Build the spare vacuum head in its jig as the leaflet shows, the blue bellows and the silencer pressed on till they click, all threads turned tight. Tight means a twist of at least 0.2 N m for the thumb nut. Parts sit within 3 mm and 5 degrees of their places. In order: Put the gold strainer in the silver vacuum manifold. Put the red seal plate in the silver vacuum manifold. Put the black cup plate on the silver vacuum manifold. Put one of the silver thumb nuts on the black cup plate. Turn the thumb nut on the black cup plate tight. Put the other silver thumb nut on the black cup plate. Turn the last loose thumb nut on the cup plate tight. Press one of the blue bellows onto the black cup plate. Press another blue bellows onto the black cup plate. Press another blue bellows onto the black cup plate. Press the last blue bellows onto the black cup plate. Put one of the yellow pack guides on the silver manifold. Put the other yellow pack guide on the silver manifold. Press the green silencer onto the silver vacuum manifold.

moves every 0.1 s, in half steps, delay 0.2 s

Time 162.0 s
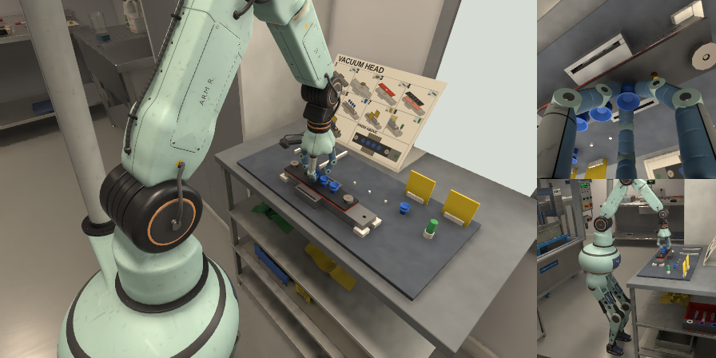C538 R531628423502600502536498593021t500483646i517510646m483509646e490502378

Rt500496500m499501500
Rt500497500i501500500m499501500
R500498500t500497500
R500492500i501500500
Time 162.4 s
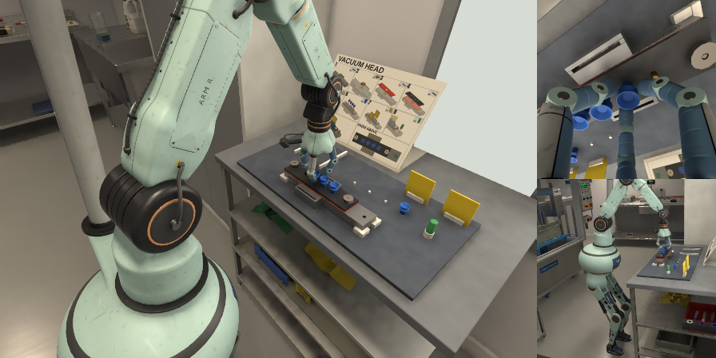C538 R531628423502600502536497593028t500479646i519512646m480511646e490502378

R500486500
R498480499t500499500
R501474498t500499500i501501500m499501500
R517474494
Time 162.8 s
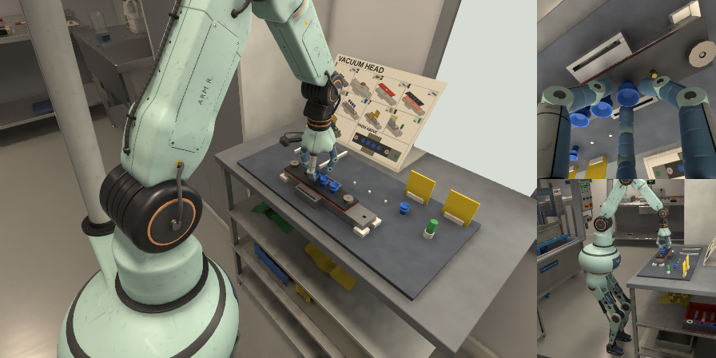C538 R531626423502600502536497593031t500476646i520512646m479512646e489501377

R537480487
R565488475
R587498464
R598506461
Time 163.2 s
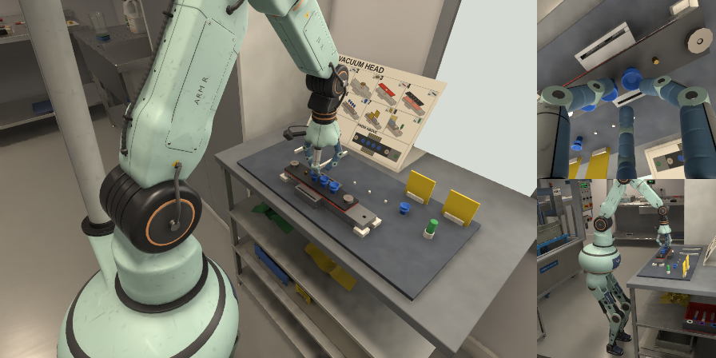C538 R534621422502600502536497593033t500475646i521513646m478513646e489500374

R599510459497502501500
R599512459
R599514459
R599516459
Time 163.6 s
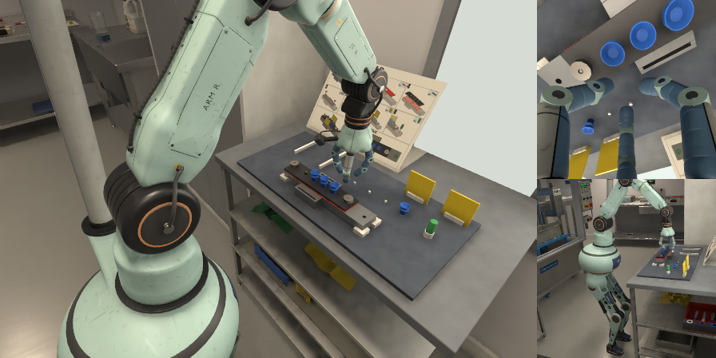C538 R554621413501600501537498593033t500475646i521513646m478513646e498505373

R598516461500500500500
R591516464
R581516467498500499500
R559512476
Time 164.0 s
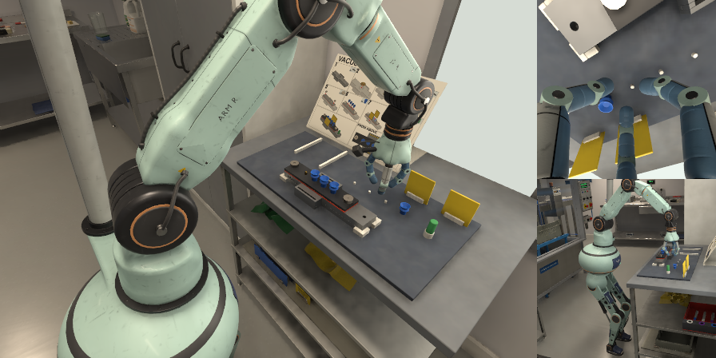C538 R576625404500600501537499593033t500475646i521513646m478513646e511513372

R536508486
R517502494
hold
hold
